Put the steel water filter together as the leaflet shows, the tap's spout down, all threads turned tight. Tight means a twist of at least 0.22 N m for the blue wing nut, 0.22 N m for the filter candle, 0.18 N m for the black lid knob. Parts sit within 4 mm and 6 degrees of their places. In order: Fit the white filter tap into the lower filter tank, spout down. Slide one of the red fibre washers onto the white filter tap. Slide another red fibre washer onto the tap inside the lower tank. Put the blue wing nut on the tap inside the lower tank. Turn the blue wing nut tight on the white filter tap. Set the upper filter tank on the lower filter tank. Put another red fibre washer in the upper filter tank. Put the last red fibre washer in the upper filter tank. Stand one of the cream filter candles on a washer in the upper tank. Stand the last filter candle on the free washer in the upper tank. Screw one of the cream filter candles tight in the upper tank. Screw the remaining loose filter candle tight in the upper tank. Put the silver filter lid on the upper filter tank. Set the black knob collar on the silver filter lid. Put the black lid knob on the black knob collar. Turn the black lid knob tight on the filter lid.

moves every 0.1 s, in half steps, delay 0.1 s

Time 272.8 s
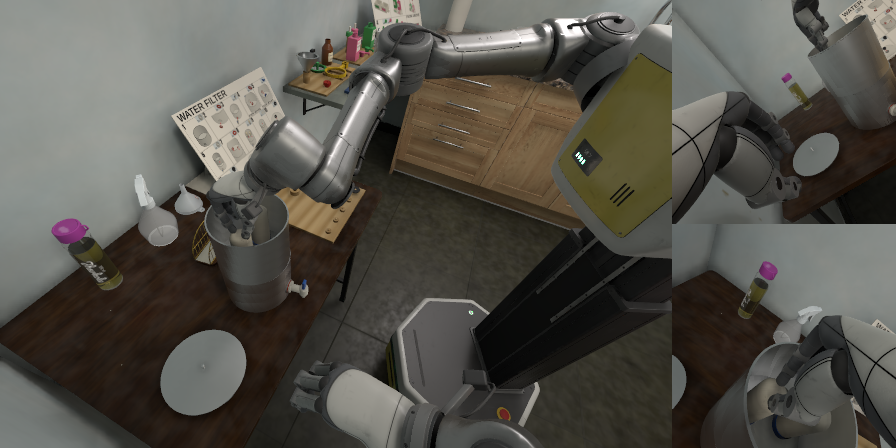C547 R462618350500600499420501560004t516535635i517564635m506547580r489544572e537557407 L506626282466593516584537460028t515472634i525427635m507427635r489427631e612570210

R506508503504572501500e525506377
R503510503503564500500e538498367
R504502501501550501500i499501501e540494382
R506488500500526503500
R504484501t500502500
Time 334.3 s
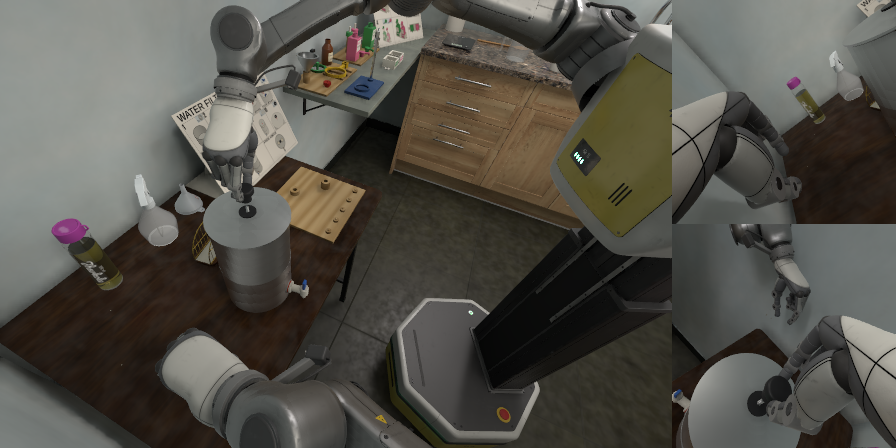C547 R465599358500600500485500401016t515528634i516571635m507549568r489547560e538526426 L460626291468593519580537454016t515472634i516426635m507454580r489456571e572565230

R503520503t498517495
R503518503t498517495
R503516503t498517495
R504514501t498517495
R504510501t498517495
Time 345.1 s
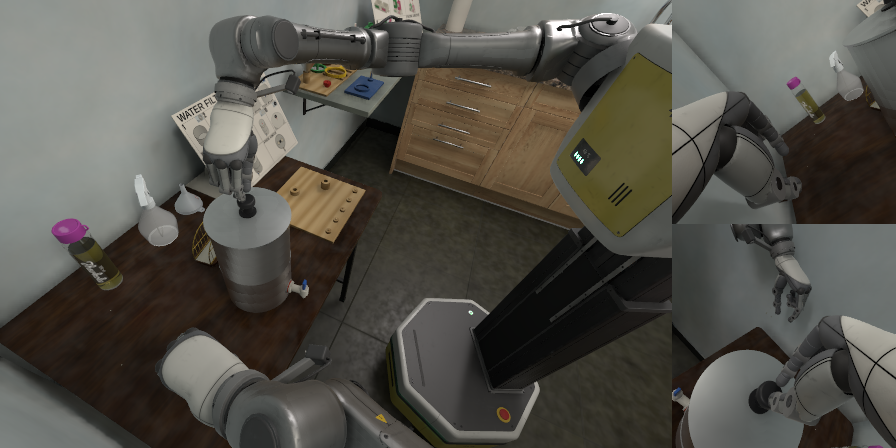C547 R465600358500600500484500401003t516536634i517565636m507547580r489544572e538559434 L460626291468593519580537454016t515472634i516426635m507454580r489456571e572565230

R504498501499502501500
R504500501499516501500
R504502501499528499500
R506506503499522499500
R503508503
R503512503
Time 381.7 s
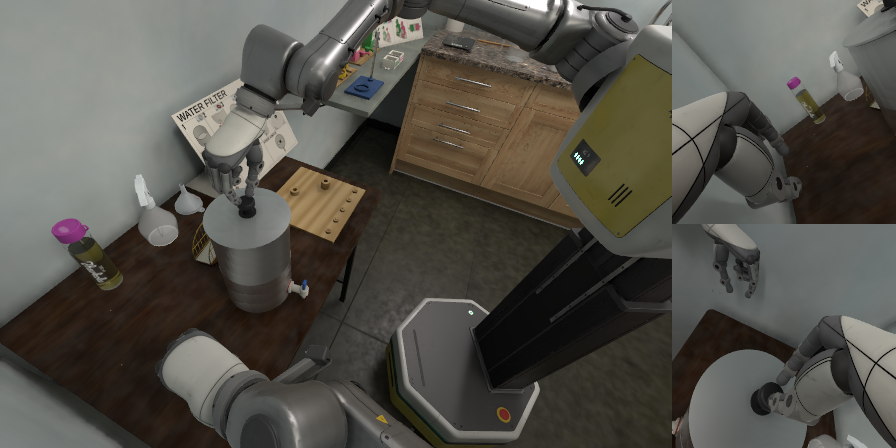C547 R465601357499600500449500414004t516536634i517565636m507547580r489544571e539537441 L460626290468593519580537454016t515472634i516426635m507454580r489456571e572565230

R506508505499462499500
R504510501
R504510501t500499500
R503514503503512500500
R503514503501542499500e503468508
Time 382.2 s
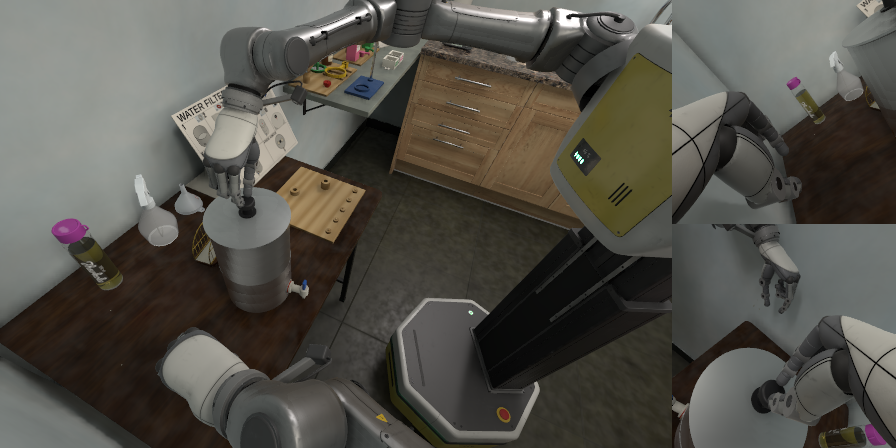C547 R465602358500600499470499405004t516536634i517565636m507547580r489544571e538543439 L460626291468593519580537454016t515472634i516426635m507454580r489456571e571565230

R503514503500568500500
R503514503500578500500
R504514501499578501500e505454494
R504514501497578500500e499474483
R504514501499584499500
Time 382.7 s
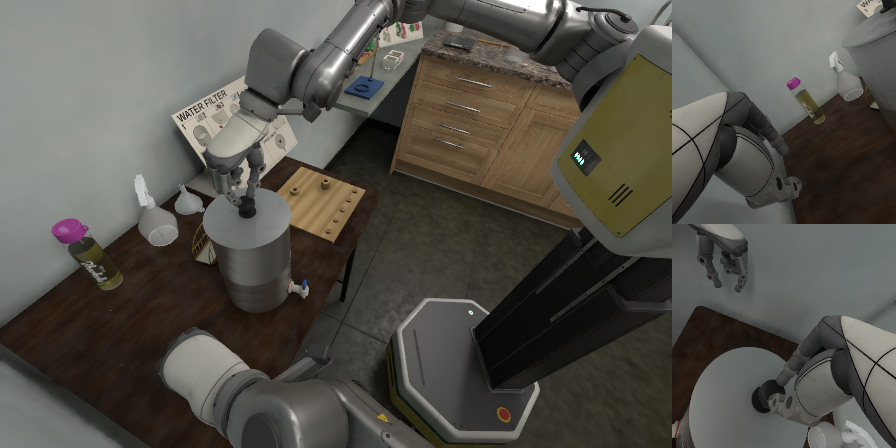C547 R465603358500600500417500444004t516536634i517565636m507547580r489544571e540528440 L460626291468593519580537454016t515472634i516426635m507454580r489456571e571565230

R504514501500598500500
R504514501500612503500t500499501e487512434
R503514500500618503500e486512406
R503514500501618501500e489516387
R503514500501618501500e493528374
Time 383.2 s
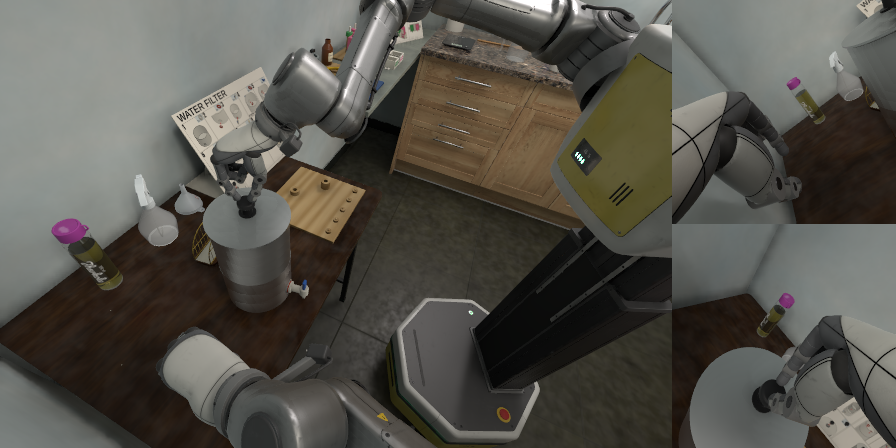C547 R465603359501600499407501537004t516536634i517565636m507547580r489544571e538528423 L460626291468593519580537454016t515472634i516426635m507454580r489456571e571565230

R501514499501616501500e499540364
R501514499503610500500i500500499
R501514499503598500500
R503514500503562503500
R503514500503526503500t499498501
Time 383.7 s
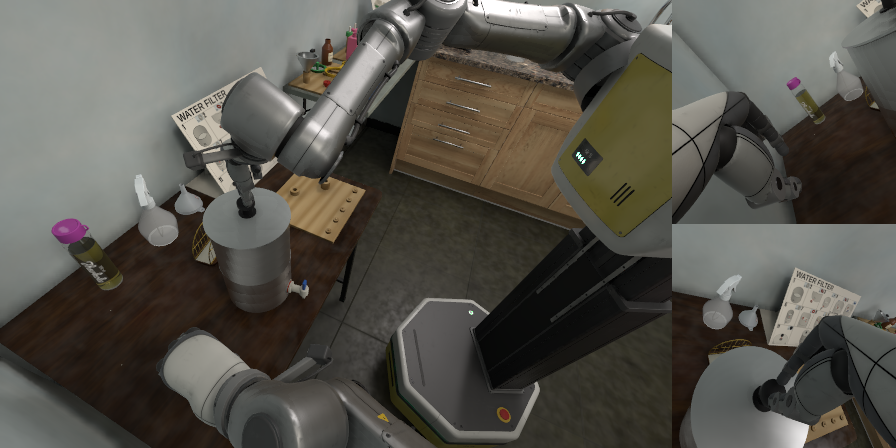C547 R465603358501600498468502595003t517538634i517567635m507547580r489544571e539538394 L460626290468593519580537454016t515472634i516426635m507454580r489456571e571565230

Rt499496501
Ri500498500
R499512501t499493501i500499500
R500500500t499493501
R500490500501494501500t499492501i500501500
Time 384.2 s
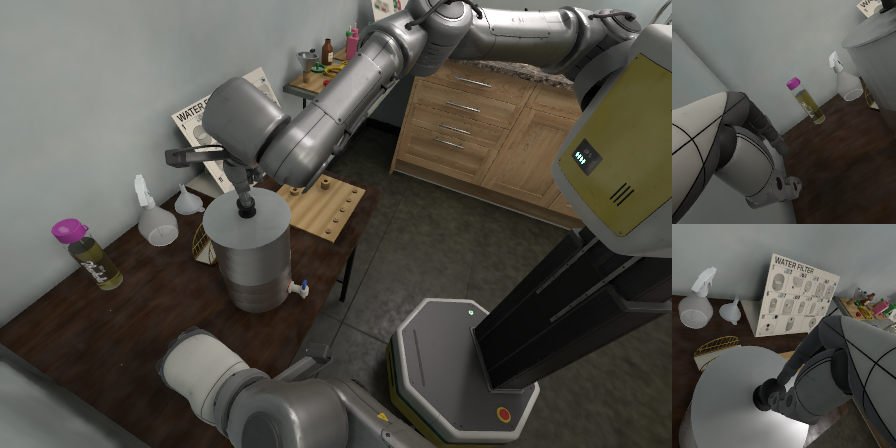C547 R465603358501600499471501596004t516537634i517566635m507547580r489544571e540538393 L460626291468593519580537454016t515472634i516426635m507454580r489456571e571565230

R500488500501464501500t499494501
R503490503500432503500t500501500e487458583
R505492507499416504500e489454598
R505494507499412501500t501504499
R503496503499410501500
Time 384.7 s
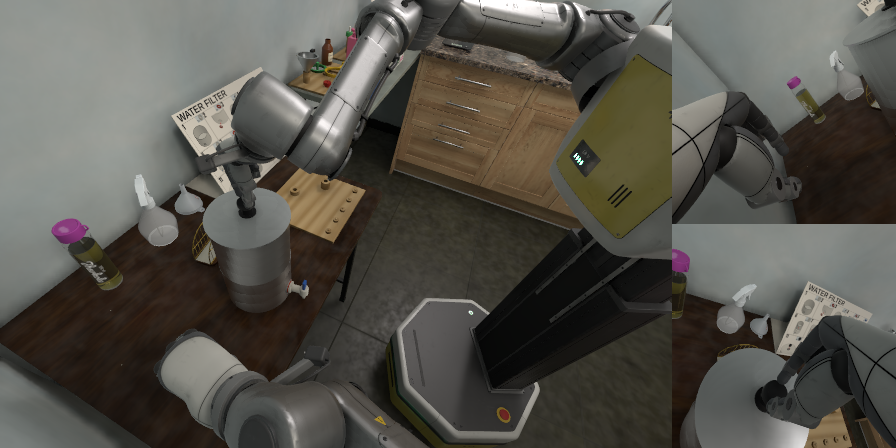C547 R465601358500600500430500571009t516532635i517567635m507547580r489544571e538529412 L460626291468593519580537454016t515472634i516426635m507454580r489456571e571565230

R501500501499416501500
R501504501499446501500
R501508501
R503514500
R503518503e498510493
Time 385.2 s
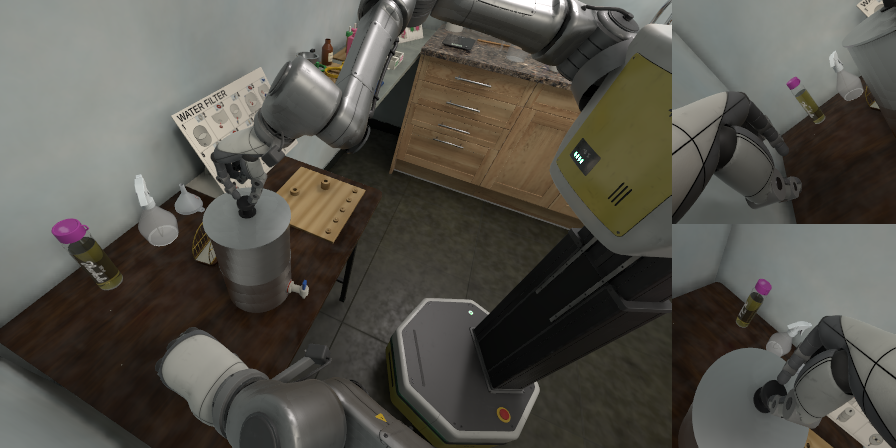C547 R465603358500600500405500531007t516534634i517567635m507547580r489544571e537529424 L460626291468593519580537454016t515472634i516426635m507454580r489456571e571565230

R503526503t500503499i500497499e497518492
R503532503t501509498i502490498m500500497r500500497e495524490
R502534504t501515495i502485495
R502534504500504497500t501516495i502484495m500500496r500500497
R503534503500522497500t501516495m500500497r500500497
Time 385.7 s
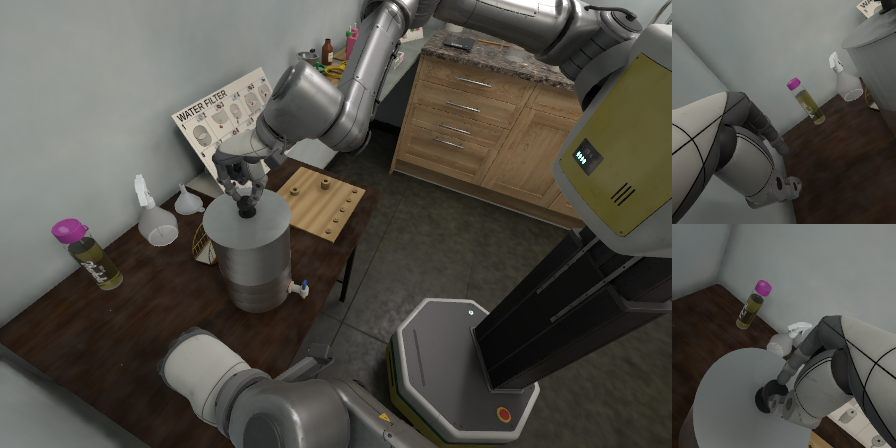C547 R465603358498600499405499531005t516535633i517566635m507548577r489544569e537529424 L460626291468593519580538454016t515472634i516426635m507454580r489456571e571565230

R503532503500540497500t501516495m500500497r500500497
R503532503500550497500t501516495m500500497r500500497
R504532501500554497500t501516495m500500497r500501497e497530435
R504532501500554497500t501516495m500500497r500501497e500528432
R504532501501554496500t501516496m500500497r500501497
